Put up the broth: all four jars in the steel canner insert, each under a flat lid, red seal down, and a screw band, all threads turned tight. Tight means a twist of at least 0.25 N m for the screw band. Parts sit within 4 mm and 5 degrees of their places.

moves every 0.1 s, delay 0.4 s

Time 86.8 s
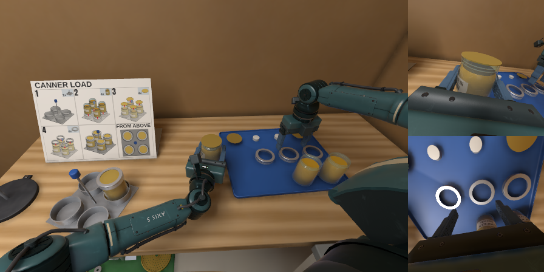C540 R579620379499600500599501517087e608547311 L507609368522500598598500478067e437585272 E473540

hold
R500500500
hold
hold
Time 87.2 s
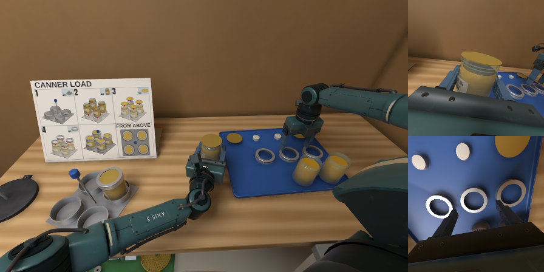C540 R581623381500600500599500515087e607547313 L507609368522500598598500478067e437585272 E473540

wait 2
R497512501
R496523502
R497524502
R499519501500499499500
R499515500
R500511500500500500500
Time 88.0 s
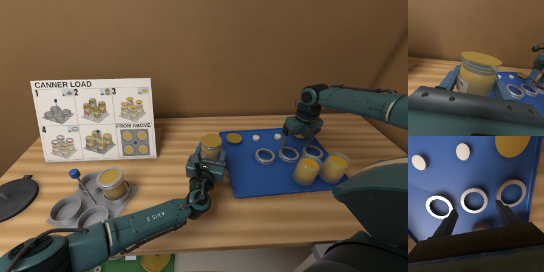C540 R581626381500600500599500515087e605548314 L507609368522500598598500478067e437585272 E473540

R500506499
hold
hold
R500500500500500500460
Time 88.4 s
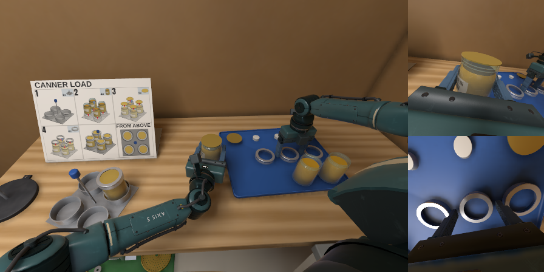C540 R580634382500600500599500516087e603551316 L507609368522500598598500478067e437585272 E473540

R500500500500500500460
R500500500500500500460
R500500500500500500460
R500500500500500500490
